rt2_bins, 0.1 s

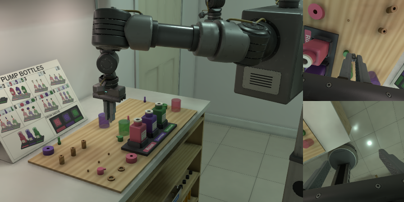R 488 -311 298, 0 0 -100, 0 -100 0, 110. L 507 390 124, 1 0 -100, 96 26 1, 11. Base. Camera -285 1118 595, 59 -72 -36, -77 -63 0

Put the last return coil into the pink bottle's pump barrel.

0 128 128 128 128 128 128 0 112 119 135 128 128 128 255 128 128 128
